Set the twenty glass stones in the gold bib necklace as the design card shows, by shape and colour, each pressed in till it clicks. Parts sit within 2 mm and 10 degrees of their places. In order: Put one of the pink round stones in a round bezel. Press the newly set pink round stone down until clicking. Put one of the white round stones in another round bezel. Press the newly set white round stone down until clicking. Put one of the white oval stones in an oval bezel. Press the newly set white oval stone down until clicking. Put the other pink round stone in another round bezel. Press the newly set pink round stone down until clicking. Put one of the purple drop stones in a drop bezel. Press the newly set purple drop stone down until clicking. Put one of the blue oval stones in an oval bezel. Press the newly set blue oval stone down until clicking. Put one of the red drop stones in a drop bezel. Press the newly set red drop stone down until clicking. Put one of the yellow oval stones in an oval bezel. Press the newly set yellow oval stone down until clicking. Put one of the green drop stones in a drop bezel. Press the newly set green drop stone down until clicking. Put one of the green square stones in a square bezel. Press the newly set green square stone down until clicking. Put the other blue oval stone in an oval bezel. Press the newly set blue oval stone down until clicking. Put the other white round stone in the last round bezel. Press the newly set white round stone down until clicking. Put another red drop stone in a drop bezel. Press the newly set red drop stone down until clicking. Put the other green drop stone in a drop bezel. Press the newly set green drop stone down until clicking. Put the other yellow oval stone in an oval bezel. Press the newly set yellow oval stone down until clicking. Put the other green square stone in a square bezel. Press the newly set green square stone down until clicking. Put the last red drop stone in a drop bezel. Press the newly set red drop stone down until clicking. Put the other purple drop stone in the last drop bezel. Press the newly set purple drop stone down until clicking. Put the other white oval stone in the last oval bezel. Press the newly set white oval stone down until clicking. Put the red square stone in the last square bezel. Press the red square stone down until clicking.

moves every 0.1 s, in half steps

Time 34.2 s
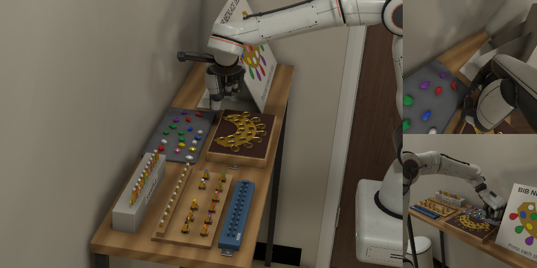C528 R519700670500600500498500600000t525551654i526580656m509562595r486559584l469558576e622613625

R557426438500448500500
R563440432499442498500
R563478432497442499500
R559528438497446499500
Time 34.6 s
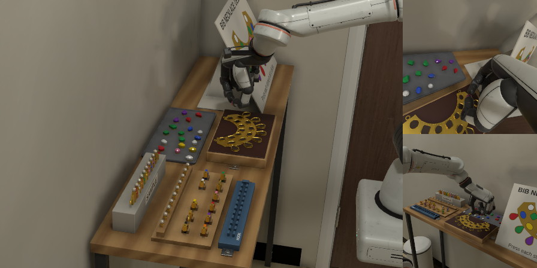C528 R533692655500600501456499590000t525551654i526580656m509562595r486559584l469558576e650609621

R542554455497460499500
R522552478497482499500
R506534493497496499500
hold
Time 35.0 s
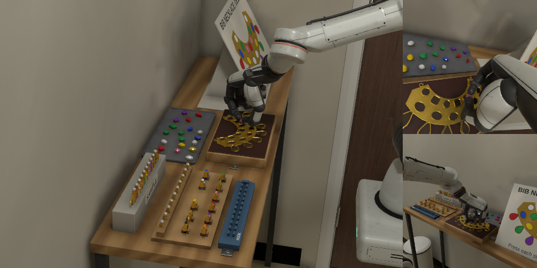C528 R537701650501600501444500583000t525551654i526580656m509562595r486559584l469558576e659610621

R501502502498500501500
R501500502
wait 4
R499500503
hold
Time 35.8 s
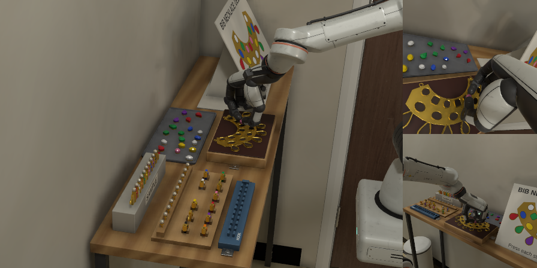C528 R537702651500600500444500583000t525551654i526580656m509562595r486559584l469558576e659610621

hold
R500502500
R499504498
R500506500
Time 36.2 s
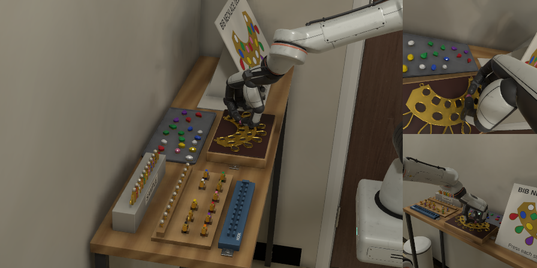C528 R536702650500600500444500583000t525551654i526580656m509562595r486559584l469558576e658610621

R502504499
R502504499
hold
hold
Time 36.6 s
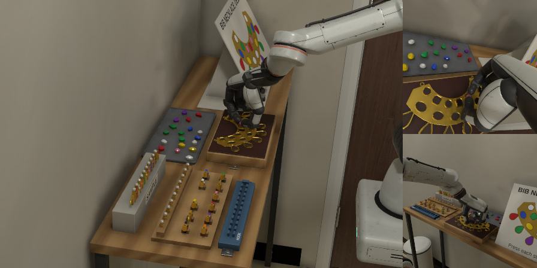C528 R536703650500600500444500583000t525552654i526580656m509562595r486559584l469558576e658610621

R501500502
hold
hold
Rt500502500i500498499
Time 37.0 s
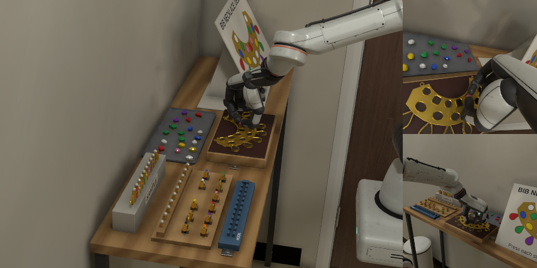C528 R536703650500600500444500583000t525551654i526580656m509562595r486559584l469558576e658610621

Rt500501500i500499500
Rt500499500i500501500
Rt500498500i500502500
Rt500497500i500503500
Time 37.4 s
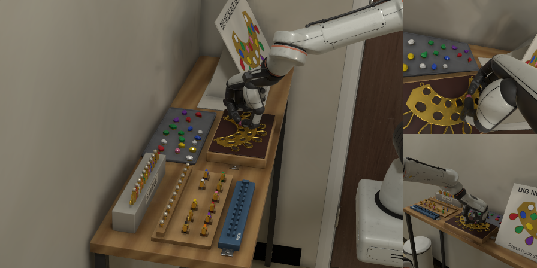C528 R536703650500600500444500583000t525550654i526581656m509562595r486559584l469558576e658610621

Rt500497500i500503500
Rt500497500i499504500m500500503r500499503l500499502
Rm500499507r500500504l501498505
Rm500500508r500500505l501499506
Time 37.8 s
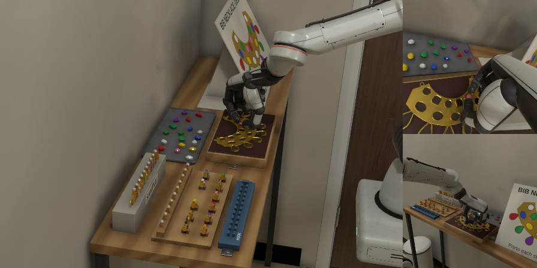C528 R536703650500600500444500583005t525547654i525586657m509561599r486558587l469556579e658610621

Rm500500503r499501504l501499506
R502498499m500500503r500500503l500500503
R502490499m500500503r500500503l500500502
R501484502r500499502
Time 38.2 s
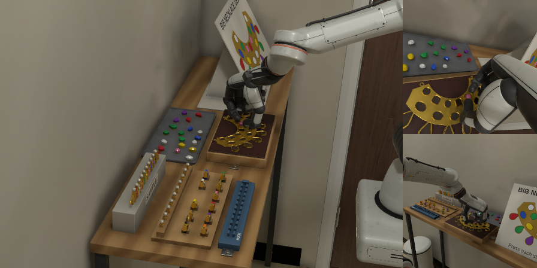C528 R537702650500600500444500583006t524547654i525586657m509561604r486559592l469556584e659610621

R497484508506500504500m500501502l501500501
R492488512512500508500r500499501
R492496512513500510500r500499501
R492500512512500508500r500499501
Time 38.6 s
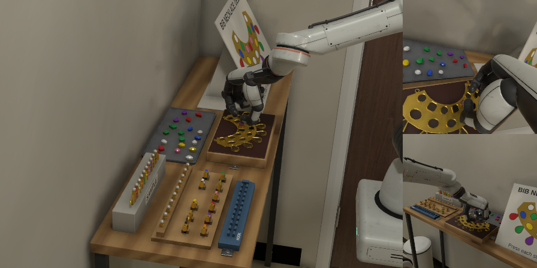C528 R535700653495600508444490582006t525547654i525586657m509562605r486557593l470556584e660610621

R497508508
R499514503503500503500
R500516500
R501520502500500500500
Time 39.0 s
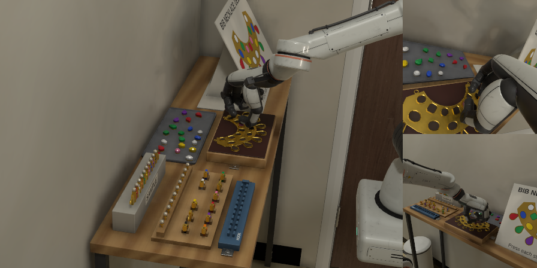C528 R534701654493599510444487582005t524548652i525586657m509562605r486557594l470556584e659610621

R501522502t500499503
R503522503t500498504
R503522503
Rt501495506
Rt500494506
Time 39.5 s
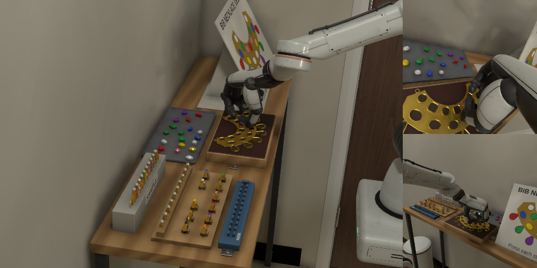C528 R534702653493599510444488582003t524550652i525586657m509562605r486557594l470556584e659610621

Rt501494507
R501520504t500493507
R501508504t501492508
R499496503501500497500
R482490492490504491500t500491506
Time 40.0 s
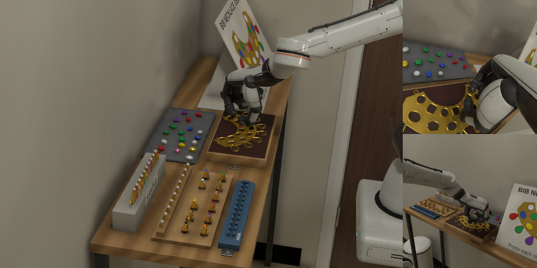C528 R534701654494599509444489582005t525548656i525586657m509562605r486557594l470556584e659610621

R461490477481508486500
R432492459487512490500t500498500
R410496443495516498500t500504496
R404512439500516500500t500505495
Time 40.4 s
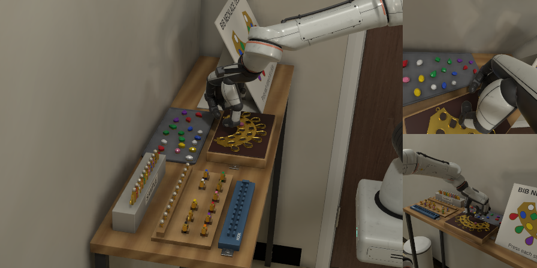C528 R520699645501600500452500587010t525542658i525586657m509562605r486557594l470556584e641610621

R412528443500514500500
R438538458499510503500
R468538479499506503500t500501500
R491528493
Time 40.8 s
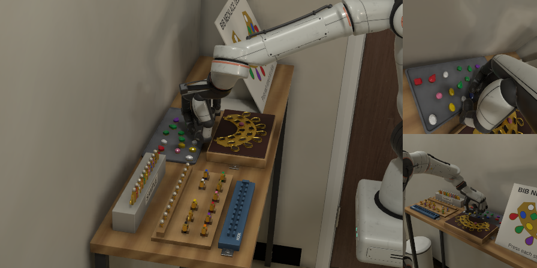C528 R506707636501600501459500591007t525546655i525586657m509562605r486557594l470556584e622613619

R500518500t500501500
hold
R503500501
hold
